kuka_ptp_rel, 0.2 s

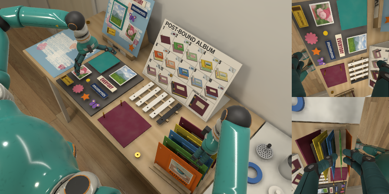R joints 110 101 -71 100 119 -99 -152, 436 -379 194, -12 18 -98, -99 -3 12, 12, tips 0 -15 146, 12 14 146, -12 14 146. L joints 123 83 -82 112 -76 80 38, 503 222 170, 16 -11 -98, 93 -31 19, 126, tips 0 94 133, 12 -93 134, -12 -93 134. Torso joints 388. Base. Camera 46 -483 963, 46 41 -79, 67 -74 1

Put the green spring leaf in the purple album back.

R: PTP_REL {A1 -0.81, A2 0.15, A3 -0.28, A4 0.50, A5 -0.39, A6 0.61, A7 -0.13}
R: GRIP(12.4)
L: PTP_REL {A1 -0.04, A2 0.05, A3 0.03, A4 0.02, A5 -0.02, A6 0.00, A7 -0.03}
